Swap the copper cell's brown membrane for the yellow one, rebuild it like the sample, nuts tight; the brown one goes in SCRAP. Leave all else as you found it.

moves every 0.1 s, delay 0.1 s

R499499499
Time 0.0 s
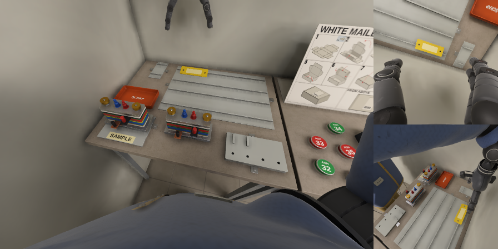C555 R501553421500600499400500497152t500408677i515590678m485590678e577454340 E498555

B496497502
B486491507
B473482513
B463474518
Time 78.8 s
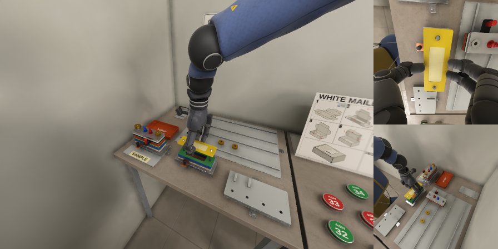C534 R510593352501600502548498588046t500465660i515534661m485534661e601455314 E507534

R499505499
R499503499
R499502499
R499502499
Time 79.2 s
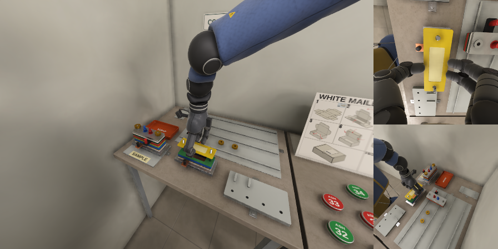C534 R510596351501600502547498588046t500465660i515534661m485534661e600456316 E507534

hold
hold
hold
R499505499
R499511499
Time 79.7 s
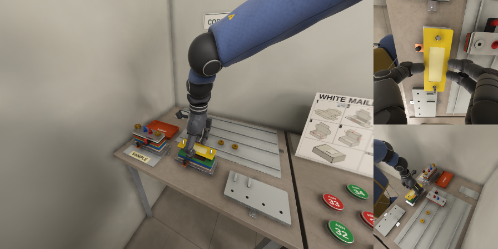C534 R510596351501600502547498588046t500465660i515534661m485534661e600456316 E507534

R499515499
R499515499
R499512499
R499509499501500500500
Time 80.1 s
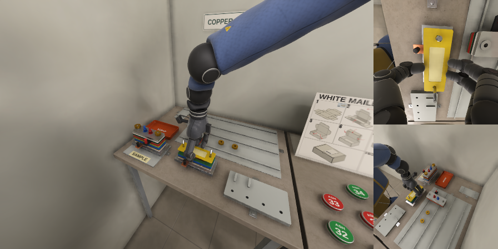C534 R510602351501600502547498588046t500465660i515534661m485534661e599459320 E507534

R499506499
R499505499
R499503500e498501502
Re498500500
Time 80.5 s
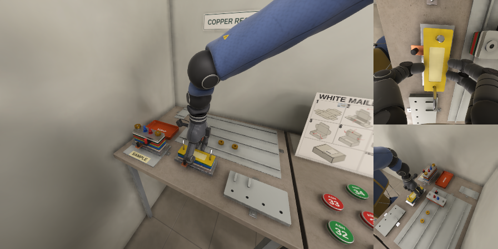C534 R510606351501600502547497588046t500465660i515534661m485534661e599461322 E507534

hold
hold
R499499499t500505498i500496498m500495498
Rt500502499i500498499m500498499
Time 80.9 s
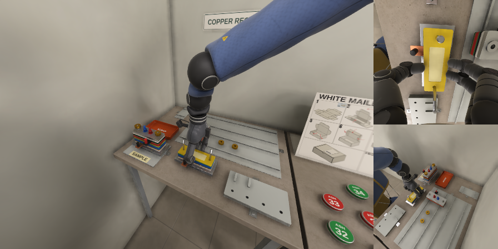C534 R510606352501600503547497588046t500465660i515534661m485534661e598460322 E507534

Rt500499500i500501501m500501501
Rt500499503i500502504m500502504
Rt500496506i500504506m500504506
Rt500496506i500504506m500504506
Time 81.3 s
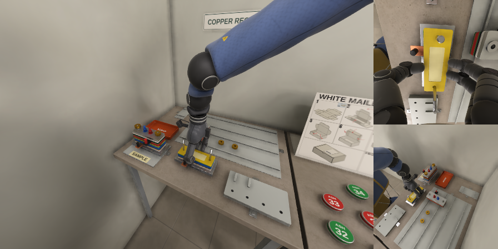C534 R510606352501600503547497588050t500463663i515536664m485536664e598460322 E507534

Rt500496504i500503504m500503504
Ri500502502m500502502
hold
hold
R499497499t500499500
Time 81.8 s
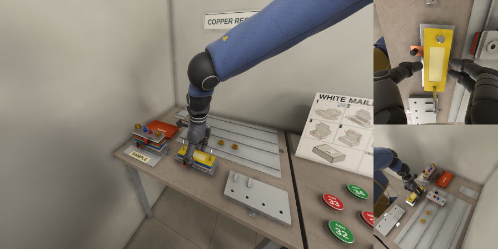C534 R510606352501600503547497588058t500459667i515540668m485540668e598460322 E507534

R499490499
R499481499
R499470499
R499462499499500500500
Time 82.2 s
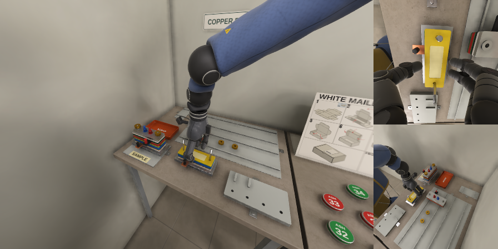C534 R510601351501600503547497588058t500459667i515540668m485540668e599459320 E507534

R499461499498500500500e508486479
R499465500e507487480
R499475499499500500500e506492487
R499483499499500500500e505495492
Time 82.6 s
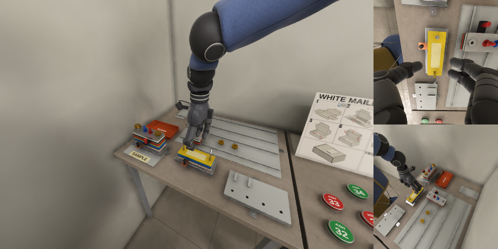C534 R510586352500600501547499588058t500459667i515540668m485540668e602452311 E507534

R499492500499500500500e503498497
R499497500
hold
hold
Ri500501500m500501500
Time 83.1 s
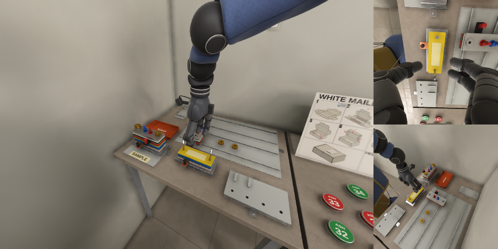C534 R510583352500600500547500588058t500459667i515540668m485540668e603451309 E507534

Rt500493505i500507505m500507505
Rt500477511i500523511m500523511
Rt500464511i500534511m500534511
Rt500463506i500540505m500540505
Rt500471499
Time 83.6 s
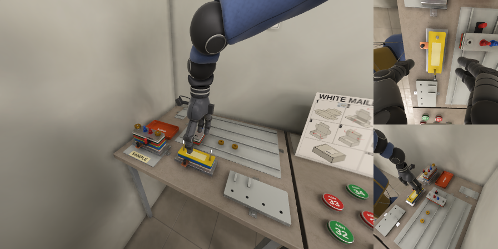C534 R510583352500600500547500588115t500430679i515568680m485568680e603451309 E507534

Ri500516498m500516498
Rt500492498
hold
R499497499t500504500i500496500m500496500
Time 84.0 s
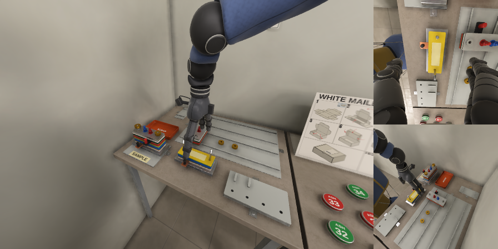C534 R510583352500600500547500588152t500408677i515590678m485590678e603451309 E507534

R499491499t500513500i500488500m500488500
R499484500500501500500
R500486505500506500500t500510499i500490499m500490499
R501493512500513500500t500507499i500490499m500490499
